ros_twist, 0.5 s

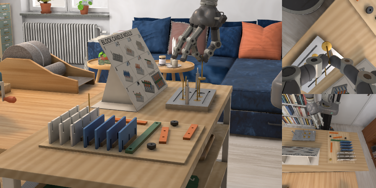R 440 -70 993, 6 8 -99, 65 76 10, 0, tips 0 -12 175, 30 94 176, 0 10 178, -30 97 176. Camera -26 1428 1264, 41 -87 -26, -90 -43 -1

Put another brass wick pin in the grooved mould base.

twist: {linear: {x: 0.068, y: -0.222, z: 0.018}, angular: {x: 0.00, y: -0.01, z: 0.00}}
gripper: {position: 0.000}
thumb: {thumb_x: 0.000, thumb_y: 0.000, thumb_z: 0.000}
index: {index_x: 0.000, index_y: 0.000, index_z: 0.000}
middle: {middle_x: 0.000, middle_y: 0.000, middle_z: 0.000}
ring: {ring_x: 0.000, ring_y: 0.000, ring_z: 0.000}
